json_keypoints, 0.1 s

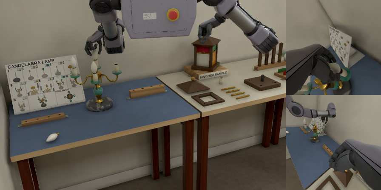R 395 -256 376, -21 25 -94, 66 75 5, 0, tips 15 41 124, 21 52 125, 5 49 125, -12 41 60, -27 39 55. L 560 358 297, 0 0 -100, 26 -97 0, 37, tips 15 -20 124, 23 -72 125, 5 -73 125, -11 -40 66, -27 -37 59. Base. Camera -1339 68 831, 92 1 -40, -1 -100 -5
{"right": {"points": [420.4, -286.0, 489.2, 388.1, -263.3, 375.4, 401.3, -248.3, 376.4], "thumb": [14.9, 41.1, 124.0], "index": [20.8, 51.6, 125.2], "middle": [5.0, 49.0, 124.8], "ring": [-11.6, 41.4, 60.2], "little": [-27.3, 38.6, 55.0]}, "left": {"points": [560.8, 357.7, 417.0, 567.9, 330.6, 296.9, 553.0, 385.7, 297.1], "thumb": [15.0, -20.4, 124.2], "index": [22.8, -72.4, 125.2], "middle": [5.0, -72.7, 125.2], "ring": [-11.3, -40.1, 65.6], "little": [-27.0, -37.3, 59.3]}, "base": [0.0, 0.0, 0.000]}

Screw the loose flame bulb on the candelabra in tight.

{"right": {"thumb": [15.8, 45.1, 122.9], "index": [20.8, 49.3, 124.5], "middle": [5.0, 48.7, 123.9], "ring": [-11.5, 41.4, 60.3], "little": [-27.3, 38.6, 55.1]}, "left": {"points": [560.3, 357.8, 417.0, 566.7, 335.0, 296.9, 554.4, 381.4, 297.1], "thumb": [15.0, -25.0, 124.2], "index": [22.8, -67.9, 125.2], "middle": [5.0, -67.6, 125.2], "ring": [-11.5, -40.4, 64.9], "little": [-27.3, -37.4, 58.8]}}
